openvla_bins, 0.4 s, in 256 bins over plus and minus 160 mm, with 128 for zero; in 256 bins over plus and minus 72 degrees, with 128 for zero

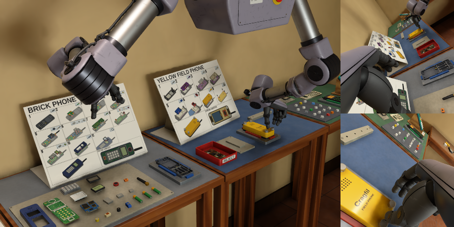R 432 43 1783, 3 93 36, 74 -26 62, 37, tips 15 20 125, 23 72 126, 5 73 126, -12 42 62, -27 39 56. L -209 -20 1387, 16 88 45, -64 45 -63, 96, tips 15 12 123, 26 -105 124, 5 -106 125, -16 -106 122, -40 -102 103. Base. Camera 767, -3 -93 -36

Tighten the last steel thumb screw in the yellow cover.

97 73 110 119 95 111 160 128 123 128 129 135 128 128 134 128 128 127 129 128 128 129 128 128 128 128 128 128 255 128 128 128 128 128 128 128 128 128 128 128 128 128 128 128 128 128 128
